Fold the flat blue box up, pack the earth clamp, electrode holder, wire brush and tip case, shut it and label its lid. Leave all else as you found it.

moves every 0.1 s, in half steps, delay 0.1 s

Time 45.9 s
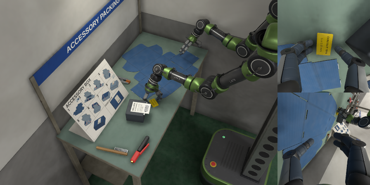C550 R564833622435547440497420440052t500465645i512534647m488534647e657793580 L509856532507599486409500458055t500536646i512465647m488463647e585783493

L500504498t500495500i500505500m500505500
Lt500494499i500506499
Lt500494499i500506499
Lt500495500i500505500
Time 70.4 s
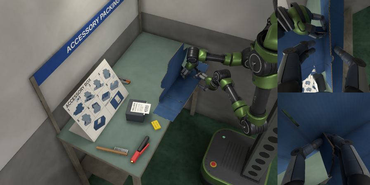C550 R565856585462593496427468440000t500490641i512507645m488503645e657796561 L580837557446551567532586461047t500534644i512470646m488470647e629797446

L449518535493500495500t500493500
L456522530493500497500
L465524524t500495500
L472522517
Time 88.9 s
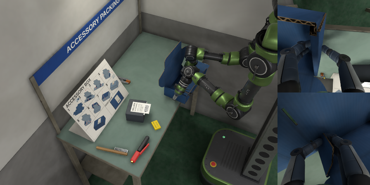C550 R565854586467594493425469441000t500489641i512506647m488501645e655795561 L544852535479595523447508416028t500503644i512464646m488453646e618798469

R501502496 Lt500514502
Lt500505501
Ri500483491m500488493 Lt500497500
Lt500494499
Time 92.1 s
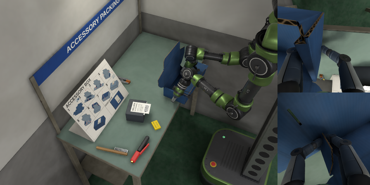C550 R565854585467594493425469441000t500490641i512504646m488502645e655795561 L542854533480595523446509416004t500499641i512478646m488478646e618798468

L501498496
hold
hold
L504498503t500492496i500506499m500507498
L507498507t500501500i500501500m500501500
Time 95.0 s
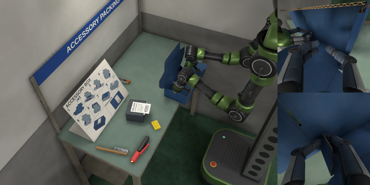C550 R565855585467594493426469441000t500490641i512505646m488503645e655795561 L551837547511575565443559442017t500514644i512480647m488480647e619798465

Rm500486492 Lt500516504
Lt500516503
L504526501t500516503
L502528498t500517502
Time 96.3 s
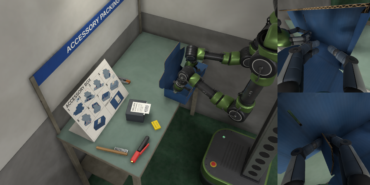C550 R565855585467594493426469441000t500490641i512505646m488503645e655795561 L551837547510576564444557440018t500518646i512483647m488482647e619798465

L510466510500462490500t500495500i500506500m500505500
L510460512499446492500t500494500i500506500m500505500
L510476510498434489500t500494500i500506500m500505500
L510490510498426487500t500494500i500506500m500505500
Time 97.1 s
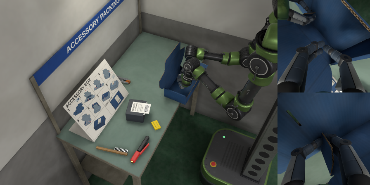C550 R565855585467594492426469441000t500490641i512505646m488503645e655795561 L552834550477580556509559420000t500506646i512495647m488493647e617798469

L498544500510422469500t500490495i500508496m500507497
L496552497510424467500t500487493i500511495m500509496
L489574496512434470500t500486493i500512495m500510496
L485592495513446472500t500493497i500506497m500505498
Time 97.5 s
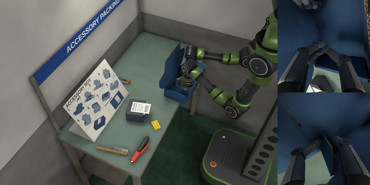C550 R565855585467594493426469441000t500490641i512505646m488503645e655795561 L551843550469582548553557437000t500502644i512497646m488496646e616797470

L487586495506464479500t500500501i500501499m500499500
L493566497499480486500t500501500i500500499
L498546500i500501500
L502538498496498497500
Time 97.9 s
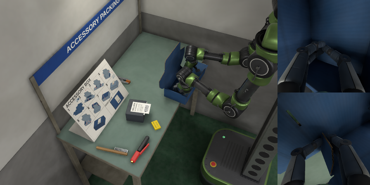C550 R565855585467594493426469441000t500490641i512505646m488503645e655795561 L549856550469584544568552449000t500503644i512496646m488494646e614797471

L502526498t500496498i500505498m500504498
Lt500495499i500508497m500507498
Lt500499501i500507498m500505499
hold
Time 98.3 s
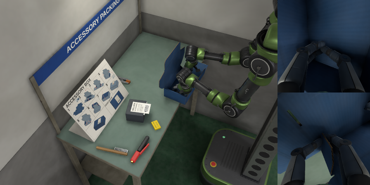C550 R565855585467594493426469441000t500490641i512505646m488503645e655795561 L549857550468584544568552449000t500499643i512495647m488492645e614797472

hold
R490482488499488508500t500510495i500490495m500489494
R481464480496476520500t500504498i500496498m500496498
R488448477491458535500t500499500i500501500m500501500
R503438482489444549500t500500499i500502500m500504501
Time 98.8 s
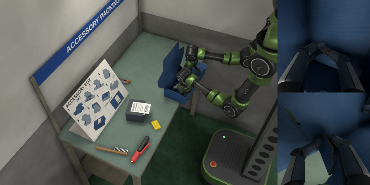C550 R564852584462592488433464436000t500487642i512506647m488501645e659796561 L549856550468584544568553449000t500499643i512495647m488493645e614797471

R525436488486428563500t500500499i500502499m500506501
R539442497487420571500t500499500i500502499m500506501
R548458505487418571500t500484503i500517500m500517501
R541474510490426565500t500470503i500524500m500528500
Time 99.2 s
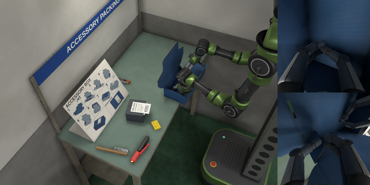C550 R567841581443572460481441421006t500485642i512509646m488508646e677798557 L549857550468584544568553449000t500499643i512495648m488493645e614797472

R513490494501450547500t500468503i500526501m500527501
R481500472513478527500t500472501i500528500m500529500
R457506459519498508500t500483500
R446506461521508498500t500488500
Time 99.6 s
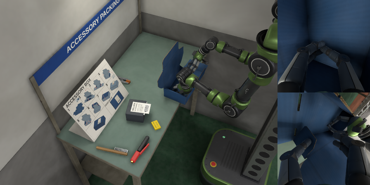C550 R569839579440558444518442420073t500450645i512540647m488540647e681798555 L549857550468584544568553449000t500499643i512495648m488493645e614797472

R444504475519514495500t500493500
R446506486517514495500t500495500
R460504495
R482500499m500501500
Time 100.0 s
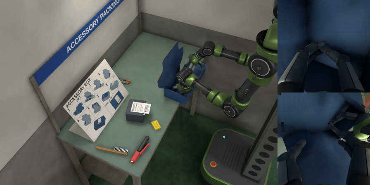C550 R560840575438565456511451413089t500441645i512548647m488547646e677798557 L549857550468584544568553449000t500499643i512495648m488493645e614797472

R522486500498504500500t500501500
R560472503494508501500 L502520498
R609462516488514498500t500502500
R646458533485518495500t500502500
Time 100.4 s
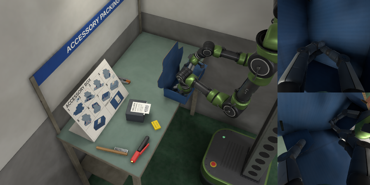C550 R565837575436564457508450414089t500442645i512548647m488548647e685798554 L549857550468584544568553449000t500499643i512495648m488493645e614797472

R668460548482520488500t500504500
R673466553479522480500t500505500
R659478542480520466500t500507500
R632494523484518452500t500506500
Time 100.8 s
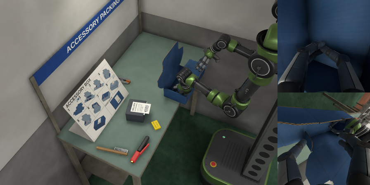C550 R593831584436565459493442419085t500446645i512548647m488548647e697795542 L549857550468584544568553449000t500499643i512495648m488492645e614797472

R578520484489512441500
R523546453493508440500
R467552445497504451500
R435544457500500467500
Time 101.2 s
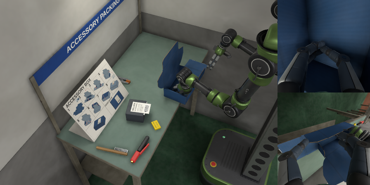C550 R606835581456580459468443424080t500451645i512548647m488548647e695796547 L549857550468584544568553449000t500499643i512495648m488492645e614797472

R425528488503498496500
R431516512506494523500
R432512518510494543500
R429510507513492551500
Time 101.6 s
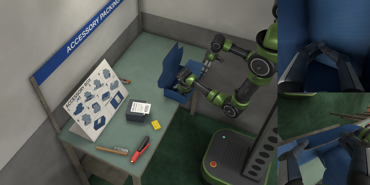C550 R594840578457581460469445422080t500451645i512548647m488548647e690797551 L549857550468584544568553449000t500499643i512495648m488492645e614797472

R430510481513488551500
R439508456512482547500
R459500433509472540500
R482494421504464531500
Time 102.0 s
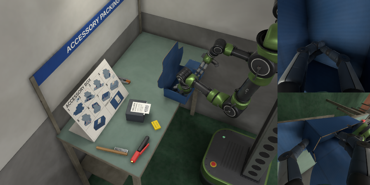C550 R583841575439569461492445417080t500451645i512548647m488548647e696796550 L549857550468584544568553449000t500499643i512495648m488492645e614797472

R506490424498464524500
R521490433493470515500
R523494453494480511500
R512494478495492505500
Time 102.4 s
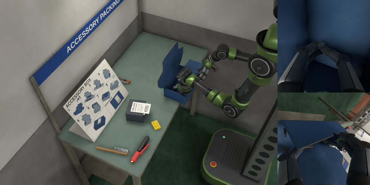C550 R584839562439560448515445418081t500450645i512548647m488548647e702795548 L549857550468584544568553449000t500499643i512495648m488492645e614797472

R488476518496506499500t500502501
R470454553493522493500
R488434577483542481500
R523430584469560472500
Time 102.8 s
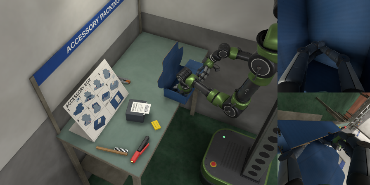C550 R582834565437559449511442419080t500451646i512548647m488548647e698796548 L549857550468584544568553449000t500499643i512495648m488492645e614797472

R550440581455568467500
R559458574447566468500t500499499
R557478566441560469500
R554494557434556471500
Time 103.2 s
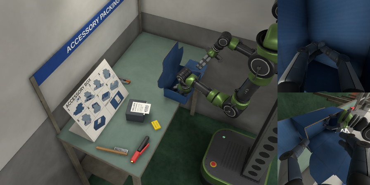C550 R590824579430559459471425441080t500451646i512548647m488548647e693797546 L549857550468584544568553449000t500499643i512495648m488492645e614797472

R556514547431552477500
R560534538428548483500
R562558528428546493500
R561576520429546499500
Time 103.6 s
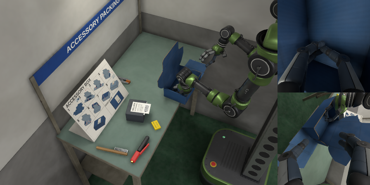C550 R600827587425552458449415487080t500451645i512548647m488548647e688797544 L549857550468584544568553449000t500499643i512495648m488492645e614797472

R555592508428548503500
R549602501430552503500
R540606495430556503500
R532608494432562504500
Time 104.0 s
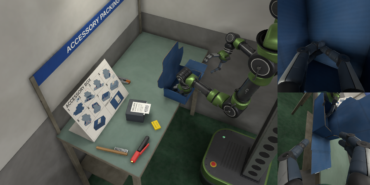C550 R609842589413533464454420539080t500451645i512548647m488548647e686796539 L549857550468584544568553449000t500499643i512495648m488492645e614797472

R523610496431566508500
R518612501430570513500
R512614514431580522500
R506608523436586527500
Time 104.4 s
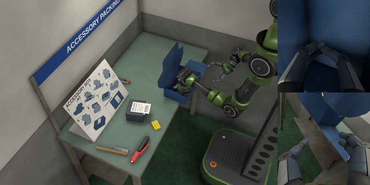C550 R613861590402517491482444581080t500451645i512548647m488548647e682797539 L549857550468584544568553449000t500499643i512495648m488492645e614797472

R504576521456566518500
R504542511
hold
hold
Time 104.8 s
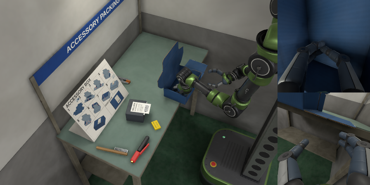C550 R614873593403509522518466592080t500451645i512548647m488548647e680797542 L549857550468584544568553449000t500499643i512495648m488492645e614797472

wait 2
R498500500
R496500499500500500500
R494500501
hold
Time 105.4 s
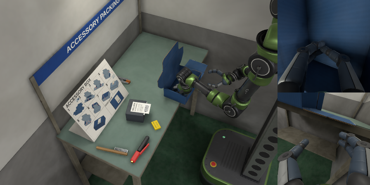C550 R613873593403509522518466592080t500451645i512548647m488548647e680797541 L549857550468584544568553449000t500499643i512495648m488492645e614797472

hold
hold
R464502506506514501500
R433500508513528505500
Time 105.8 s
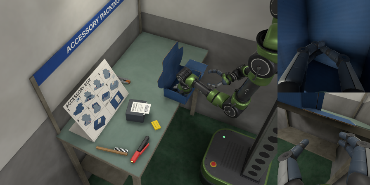C550 R612873594403509524520465592080t500451645i512548647m488548647e681797541 L549857550468584544568553449000t500499643i512495648m488492645e614797472

R421488508517528505500
R434470506515514505500
R463438503515486505500
R490412498514458503500
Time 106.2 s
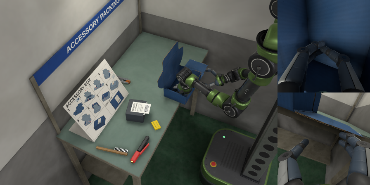C550 R600868595406502533529458586080t500451645i512548647m488548647e687797540 L549857550468584544568553449000t500499643i512495648m488492645e614797472

R504404489517442495500
R504410478521440488500
R495422473522446480500
R489432473522456471500
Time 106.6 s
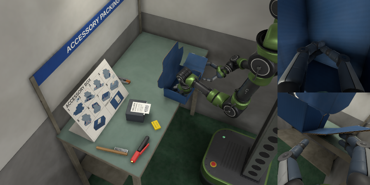C550 R601852591400506501497448585080t500451645i512548647m488548647e686796538 L549857550468584544568553449000t500499643i512495648m488492645e614797472

R479444480518468459500
R474454485516480446500
R469460490515488440500
R467462492516492438500
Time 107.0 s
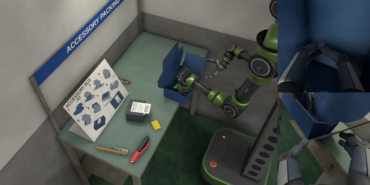C550 R597844588407535488469444577080t500451645i512548647m488548647e690796539 L549857550468584544568553449000t500499643i512495648m488492645e614797472

R467464492516492438500
R468468488517494440500
R466476475529496453500
R464484465542498469500
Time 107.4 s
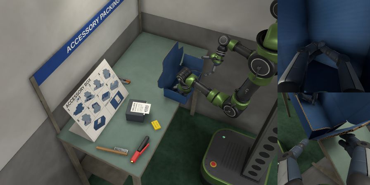C550 R592839586425566491448450569080t500451645i512548647m488548647e689797546 L549857550468584544568553449000t500499643i512495648m488492645e614797472

R466492455552494481500
R468498453555488488500
R469506460552480485500
R472516466545476478500
